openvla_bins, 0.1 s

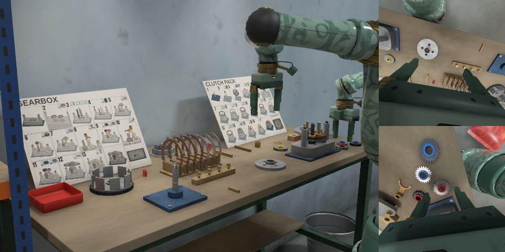R 623 45 1707, 0 98 20, 52 17 -84, 60. L 252 -55 1382, -1 97 22, -74 15 -66, 110. Base. Camera 466, 0 -98 -22

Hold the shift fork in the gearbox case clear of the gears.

125 111 123 128 132 128 140 128 128 128 128 128 128 255 128 128 128
